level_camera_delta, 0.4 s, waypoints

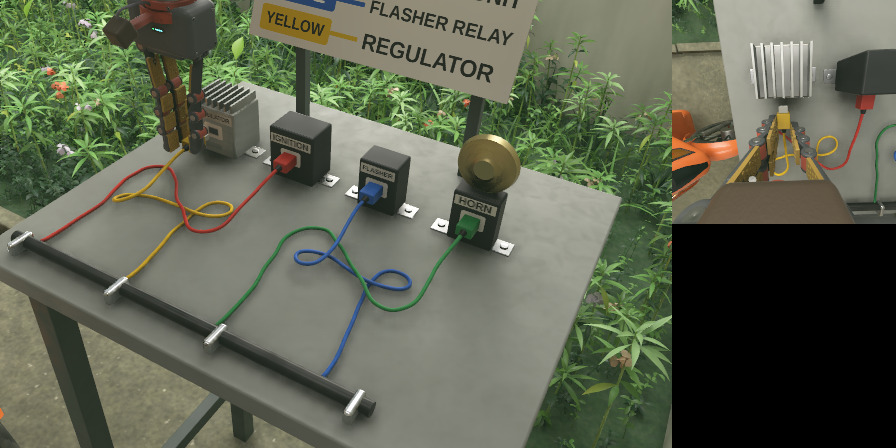R -178 453 754, 0 100 0, 87 0 -49, 18. Camera 509, 2 62 79, 100 -4 0

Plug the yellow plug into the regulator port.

R509501512500500499482
